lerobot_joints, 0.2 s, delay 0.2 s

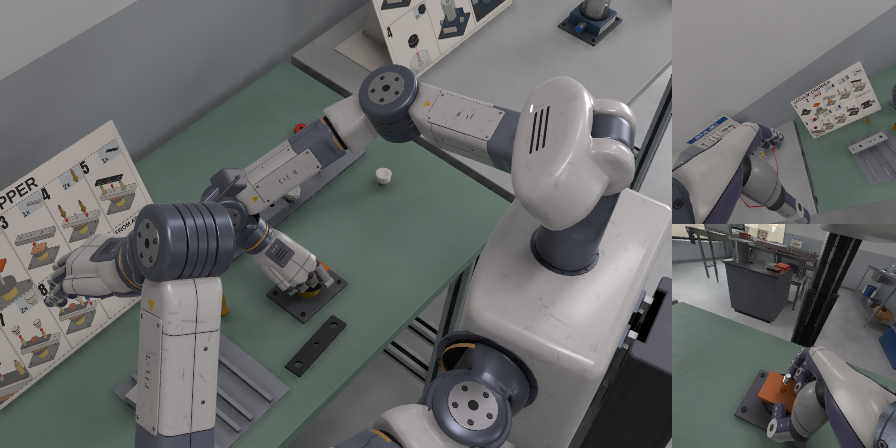R joints 78 12 -113 65 -67 100 69, 457 -137 52, -7 -42 -90, -99 17 0, 25, tips 17 19 107, 17 73 107, 6 44 67, -10 41 60, -22 40 54. L joints 101 65 -43 110 87 -115 40, 432 341 548, 0 0 -100, -100 0 0, 96, tips 15 12 123, 21 -106 124, 4 -106 125, -13 -107 122, -28 -104 102. Torso joints 808. Base. Camera -26 794 1435, 27 -58 -76, -87 -49 6
{"right_j1.pos": 78.0, "right_j2.pos": 12.3, "right_j3.pos": -112.6, "right_j4.pos": 64.7, "right_j5.pos": -66.6, "right_j6.pos": 99.5, "right_j7.pos": 69.1, "right_grip.pos": 26, "right_thumb_x.pos": 16.9, "right_thumb_y.pos": 19.4, "right_thumb_z.pos": 106.9, "right_index_x.pos": 16.6, "right_index_y.pos": 73.4, "right_index_z.pos": 106.7, "right_middle_x.pos": 6.2, "right_middle_y.pos": 44.5, "right_middle_z.pos": 66.6, "right_ring_x.pos": -9.6, "right_ring_y.pos": 41.4, "right_ring_z.pos": 59.5, "right_little_x.pos": -21.9, "right_little_y.pos": 40.5, "right_little_z.pos": 53.7, "left_j1.pos": 100.9, "left_j2.pos": 64.7, "left_j3.pos": -42.9, "left_j4.pos": 109.8, "left_j5.pos": 87.1, "left_j6.pos": -115.3, "left_j7.pos": 39.9, "left_grip.pos": 100, "left_thumb_x.pos": 15.0, "left_thumb_y.pos": 12.0, "left_thumb_z.pos": 123.1, "left_index_x.pos": 21.1, "left_index_y.pos": -105.7, "left_index_z.pos": 124.2, "left_middle_x.pos": 4.0, "left_middle_y.pos": -106.2, "left_middle_z.pos": 125.3, "left_ring_x.pos": -12.5, "left_ring_y.pos": -106.9, "left_ring_z.pos": 121.5, "left_little_x.pos": -28.1, "left_little_y.pos": -104.4, "left_little_z.pos": 102.2, "t1.pos": 808.2, "forward.pos": 0.0, "left.pos": 0.0, "turn_left.pos": 0.0}

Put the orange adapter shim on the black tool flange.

{"right_j1.pos": 78.0, "right_j2.pos": 12.3, "right_j3.pos": -112.6, "right_j4.pos": 64.7, "right_j5.pos": -66.6, "right_j6.pos": 99.5, "right_j7.pos": 69.1, "right_grip.pos": 33, "right_thumb_x.pos": 15.1, "right_thumb_y.pos": 13.8, "right_thumb_z.pos": 108.5, "right_index_x.pos": 15.6, "right_index_y.pos": 78.5, "right_index_z.pos": 108.8, "right_middle_x.pos": 6.2, "right_middle_y.pos": 44.0, "right_middle_z.pos": 67.9, "right_ring_x.pos": -9.7, "right_ring_y.pos": 41.3, "right_ring_z.pos": 60.6, "right_little_x.pos": -21.6, "right_little_y.pos": 40.5, "right_little_z.pos": 53.7, "left_j1.pos": 100.9, "left_j2.pos": 64.7, "left_j3.pos": -42.9, "left_j4.pos": 109.8, "left_j5.pos": 87.1, "left_j6.pos": -115.4, "left_j7.pos": 39.9, "left_grip.pos": 100, "left_thumb_x.pos": 15.0, "left_thumb_y.pos": 12.0, "left_thumb_z.pos": 123.1, "left_index_x.pos": 21.1, "left_index_y.pos": -105.7, "left_index_z.pos": 124.2, "left_middle_x.pos": 4.0, "left_middle_y.pos": -106.2, "left_middle_z.pos": 125.3, "left_ring_x.pos": -12.6, "left_ring_y.pos": -106.9, "left_ring_z.pos": 121.5, "left_little_x.pos": -28.1, "left_little_y.pos": -104.4, "left_little_z.pos": 102.2, "t1.pos": 808.1, "forward.pos": 0.0, "left.pos": -0.1, "turn_left.pos": 0.0}
